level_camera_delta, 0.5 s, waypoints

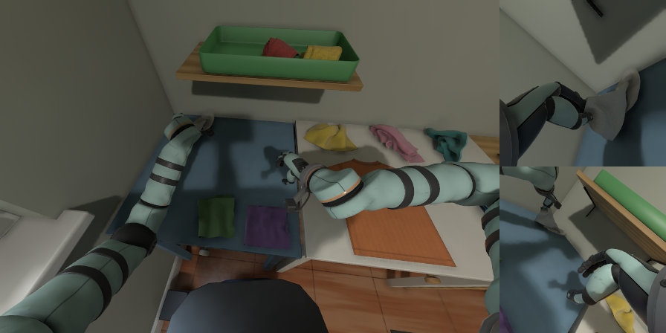R 97 396 269, -17 95 28, -25 -31 92, 35, tips 13 15 104, 18 63 105, 3 64 105. L -243 430 483, -20 91 37, 45 42 -79, 0, tips 14 -35 103, 19 -47 105, 4 -46 104. Base. Head -3 41. Camera 1278, 1 81 59, 100 -1 0

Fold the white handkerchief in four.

R500501499t500500500i500500500m500500500 L551451463500500500501t500486494i499510496m499503499 B501500501
